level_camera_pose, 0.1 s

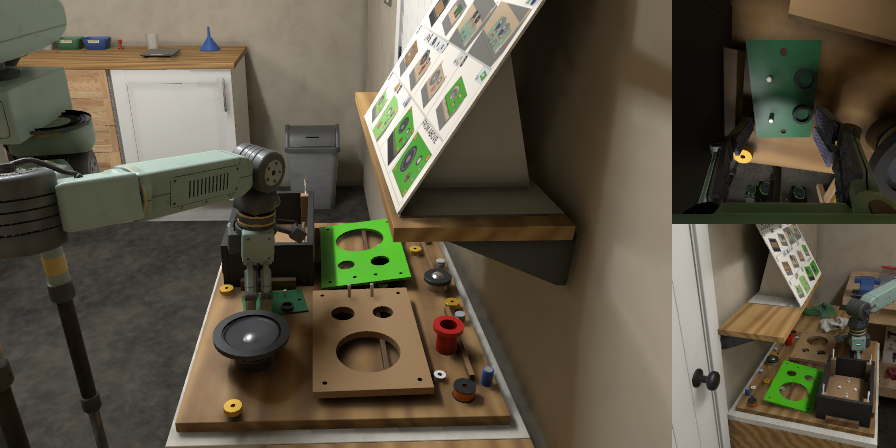R -142 553 837, -7 100 -3, 23 -1 -97, 77. Base. Camera 590, 0 44 90, 100 0 0
R464638459493600497523499403077 B500500500

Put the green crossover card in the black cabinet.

R464639459493600497523499403037
